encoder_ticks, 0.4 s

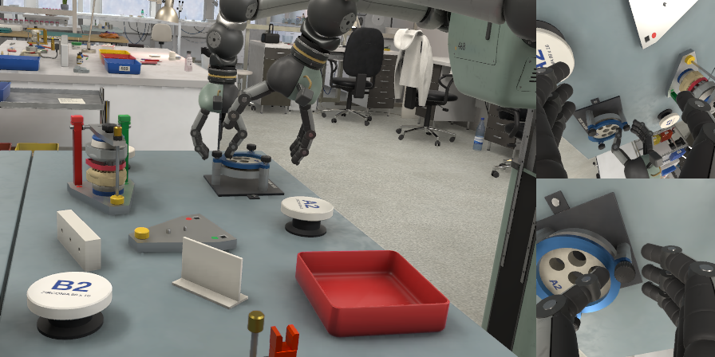R joints 96 -3 -113 45 -76 20 143, 663 -34 942, 2 0 -100, 100 -5 2, 33, tips 0 -26 145, 23 24 147, 0 25 147, -23 24 146. L joints 89 55 -81 107 -75 -6 -41, 598 230 1034, 35 -22 -91, 93 1 36, 109, tips 0 64 145, 23 -63 146, 0 -63 146, -23 -63 146. Torso joints 760. Base. Camera 737 1217 1241, -15 -95 -27, -99 13 8
3139,2018,759,2565,1181,2273,3670,33,0,-26,145,23,24,147,0,25,147,-23,24,146,3062,2674,1132,3267,1194,1975,1580,109,0,64,145,23,-63,146,0,-63,146,-23,-63,146,760,0,0,2048

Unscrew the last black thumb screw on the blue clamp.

3141,2018,759,2568,1179,2273,3667,30,0,-23,145,23,21,147,0,22,147,-23,22,146,3062,2675,1132,3267,1194,1975,1580,109,0,65,145,23,-63,146,0,-63,146,-23,-63,146,760,0,0,2048
